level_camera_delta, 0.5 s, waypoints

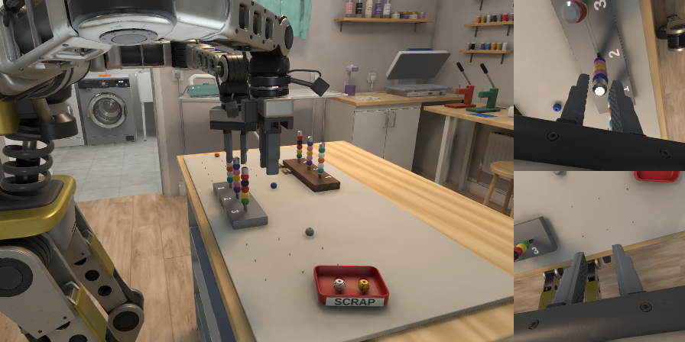R 21 196 591, 0 100 0, 25 0 -97, 30. L -50 256 820, 0 100 0, -97 0 24, 25. Base. Camera 1213, 0 33 94, 100 0 0

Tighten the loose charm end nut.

R500500500 L500500500500439500475 B500500500
